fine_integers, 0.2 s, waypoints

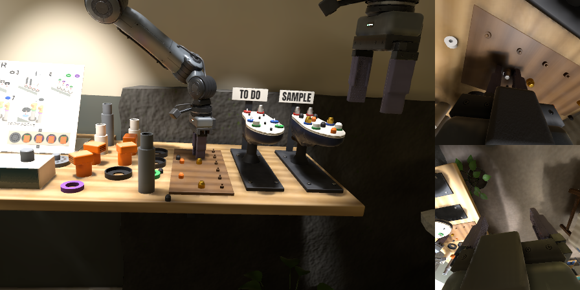R 525 -101 286, 0 0 -100, 0 -100 0, 94. L 283 426 23, 0 0 -100, 27 -96 0, 27. Base. Camera 239 -600 345, 10 96 -27, 99 -8 6
52491,-10064,28551,31415,0,0,9400,28290,42551,2282,-31132,-4214,15,2698,0,0,0

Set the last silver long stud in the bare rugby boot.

52491,-10060,28555,31416,1,1,9400,28278,42551,2307,-31127,-4214,14,1123,2,0,0
